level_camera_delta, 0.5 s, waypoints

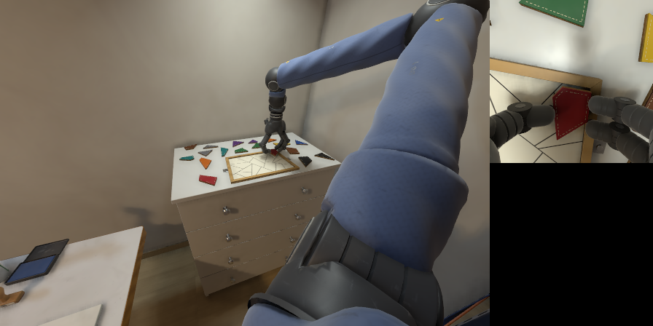R 152 408 774, 2 100 1, 90 -3 44, 36, tips 0 -30 159, 15 28 160, -15 27 160. Base. Head -51 32. Camera 434, 0 53 85, 100 0 0

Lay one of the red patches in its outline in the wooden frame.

R499509501500500500485t500505498i500495499m500496499 B500500500
